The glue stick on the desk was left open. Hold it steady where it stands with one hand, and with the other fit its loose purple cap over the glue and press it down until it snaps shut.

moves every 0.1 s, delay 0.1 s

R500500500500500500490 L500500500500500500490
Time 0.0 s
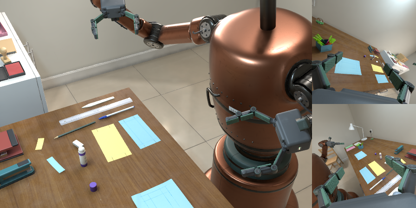C537 R463655561512531406401506489138e501703652 L549666423404529495485466593138e673708418

R497504494501499500500 L493503499499500499500
R491510485502498501481 L482507498498501498481
R483519472503497502500 L466514498497502496500
R477527461504495502485 L452520499496502494483
R473532453505495503500 L444524503495502493500
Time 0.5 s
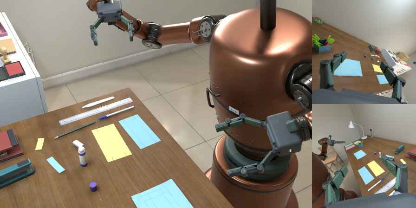C537 R460659555515533407401505486117e498702650 L541669423405532496485468594118e671705414

R471534450506494503485 L440526507494502492485
R471535449506495503500 L441527511494503492500
R472535449506495503484 L442528514494503492485
R473535449506495503500 L444529516494503493500e436468470
R474535449506495504500 L445528517494502493500e429487476
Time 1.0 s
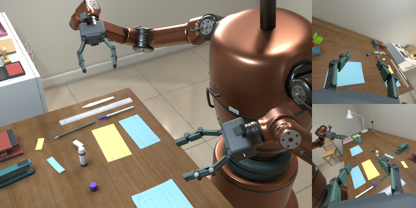C537 R447674533522542412403504477093e486700637 L516681427410543497486478596093e652686396

R475535449505495504491 L445528518495502493490
R476536449505495504500e479500451 L445528519495503492500
R477537448506495503485 L444530521494504492484
R478538447506495503500 L444531522494504492500
R480538446506495504485 L444532523494503492486
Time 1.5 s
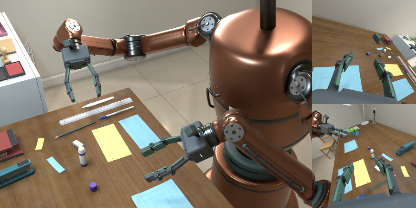C537 R436689511528550418405502468074e476699617 L492694435415552496488488598073e619687390

R483538446506495504500 L445532522494503492500
R487537449506495504500 L448532519494503493500
R492535453505496503500 L453531515495503493500
R497530461504497503500 L461527510496502494500
R502523470503498503500 L470521507497502496500
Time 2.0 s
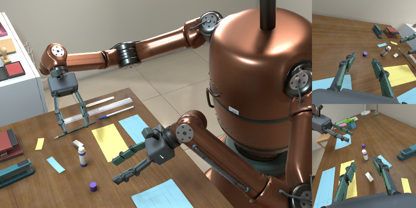C537 R430705490533558425408501460063e470696594 L469708442421561494491497600063e590694396

R503515480502498502500 L480514503498501498500
R503507490 L490508501499501499500
hold
L500500501
hold
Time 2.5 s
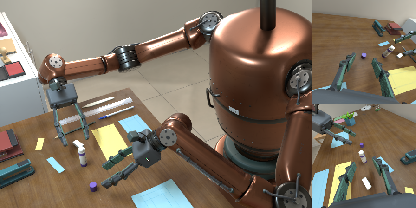C537 R430711483534560428409500458063e470696587 L463713444423563494492500600063e582696400

hold
hold
L500499500
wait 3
R505507493 L494506500
R509514486 L487513500
R513521478 L480521499
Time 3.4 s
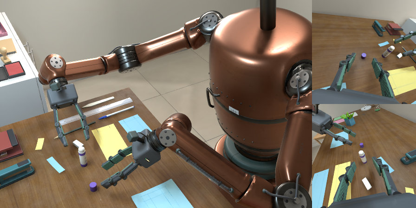C537 R431711482533560428409500458063e470696587 L462714444423563494492500600062e582696400

R513523475 L477523498
R513520477 L479520499
R511517481500501500460 L482515499500500500460
R507511486500501500460 L487511499500500500460
R505508491500500500460 L491507499500500500460
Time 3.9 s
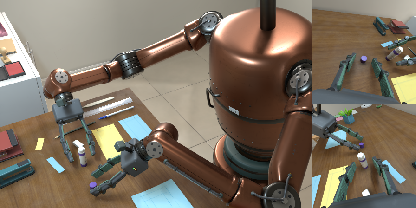C537 R436720472533560428409500458061e472701582 L453722443423564494492500600058e577700404

R503504495500500500460 L496504500500500501460
R502502498500500501460 L499501500500500501460
R501500500500500501460 L501500500500500500462
hold
L500499500
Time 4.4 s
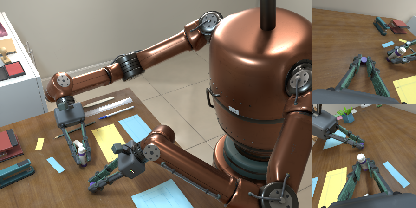C537 R437722471533561428409500458022e473702580 L451724443423563494493500600021e576701405

hold
hold
hold
L500487501500503503500
L499474504500506506500
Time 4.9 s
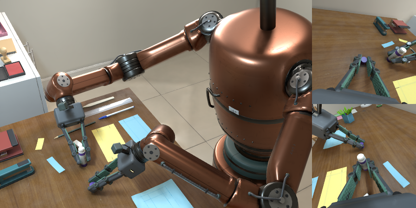C537 R437722471533561428409500458021e473702581 L451724443423563494493500600020e576701405

R500499500 L496457511501510509500
L492448521501513511500
L487448533501515513500
L484456543501516513500
L482473549501515513500
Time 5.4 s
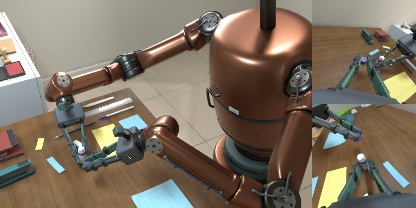C537 R437722471533561428409500458020e473702580 L448705451415552508509499600020e576697403

L483487548501513512500
L487501538501510509500
L491508525501508507500
L496508512
L499505505
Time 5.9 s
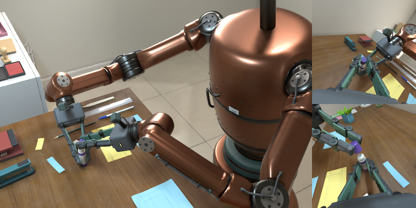C537 R437722471533561428409500458020e473702580 L442702467411539523526500597020e571701408

hold
hold
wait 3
L500500500
L500502500
L499504500501500500500e501499499
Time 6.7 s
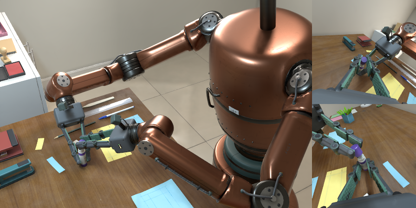C537 R437722471533561428409500458020e473702580 L442703468411538525527500596020e572703409

L500506500
L500506500
L500506500
L499504501500500499500
L498502501499500496500
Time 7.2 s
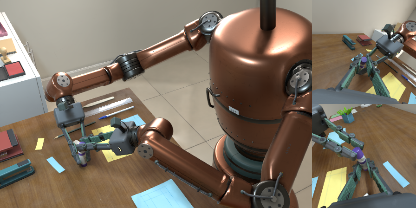C537 R437722471533561428409500458020e473702580 L441705468411538525527499596020e572703408

L497500501498500493500
L496501501497500489500
L495501501496500486500
R501499500500500500500 L496502501496500484500
L496503501495500484500
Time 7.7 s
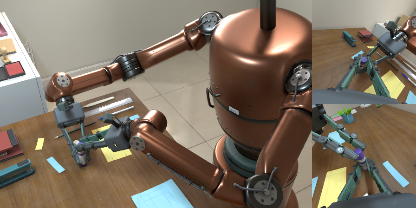C537 R437722471533560427409500459020e473702580 L440706469417551524527499596020e567698409

L498505501496500487500
L499507500
L500508500
L501510500
L501510500500500499500
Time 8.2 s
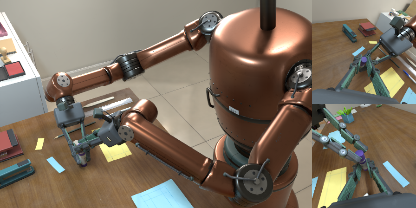C537 R437722471533561428409500459020e473702580 L439707469425563521527499596020e560690411

L501510500
L500512500
L500514500
L500514500
R500500500500500500500 L500500500500500500500
L500500500500500499500
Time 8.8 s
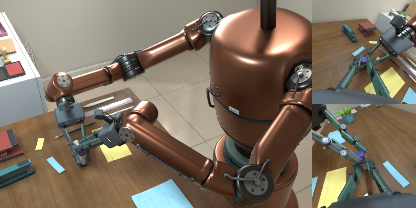C537 R437722471533561427409500459020e473702580 L439707469425562522527499596020e560691411

hold
hold
hold
hold
R500501500500500500518 L500501500500500500518
L500501500500500499500
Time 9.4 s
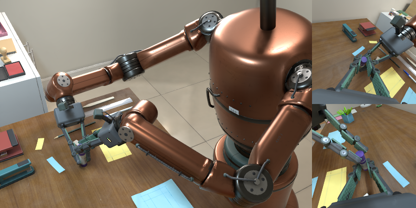C537 R437722471533561427409500459020e473702581 L439707469425563521527499596020e560691411

R500500500
hold
L501498500
hold
R500500500500500500512 L501499500500500500513
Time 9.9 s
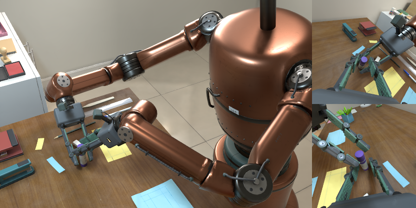C537 R437722471533561427409500459039e473702581 L439708469426563521527499596039e559691411

R498497504 L504496499
R496492510500500500524 L510491498500500500523
R491483519 L520483495
R488475529500500500522 L530475492500500500521
R485469535 L537469490
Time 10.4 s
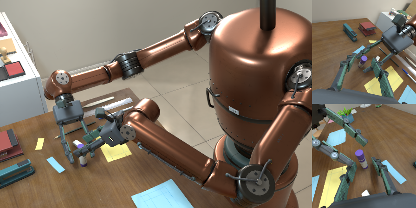C537 R435720473533561427409500459062e472701582 L442705468426563521527499596063e561689409

R483467538 L540467489
R484471535 L536470491
R487476528 L529475492
R492484518 L519483495
R496491509
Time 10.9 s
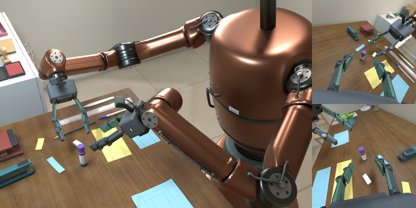C537 R429708488532561427409500459076e469694591 L457692464425563521527499596076e571684401

L504497500
R500500501
hold
hold
hold
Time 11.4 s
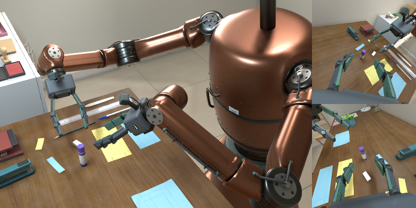C537 R428706490533561427409500459076e469693592 L460690463426563521527499596076e572682400

hold
hold
hold
hold
hold
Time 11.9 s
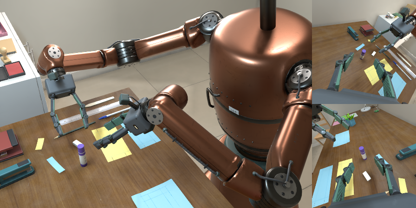C537 R428706491533561427409500459076e469693592 L460690463426563521527499596076e572682400

done
